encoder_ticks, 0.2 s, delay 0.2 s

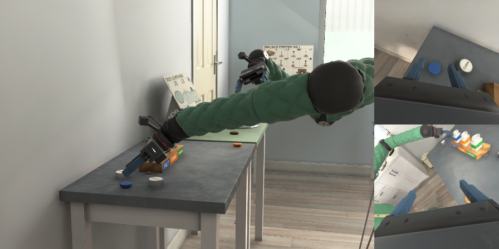R joints 49 39 -36 119 -76 73 -5, 650 -46 1006, -9 87 -49, 91 -13 -39, 110. L joints 92 77 -108 105 -144 50 74, 821 629 817, 71 28 -65, 37 -93 -1, 58. Torso joints 547. Camera 112 1831 1188, 39 -90 -17, -92 -40 -1
2606,2495,1642,3406,1188,2874,1995,110,3099,2926,820,3241,415,2614,2895,58,547

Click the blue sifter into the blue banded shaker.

2604,2495,1642,3407,1187,2873,1994,110,3076,2909,806,3216,382,2588,2930,58,549
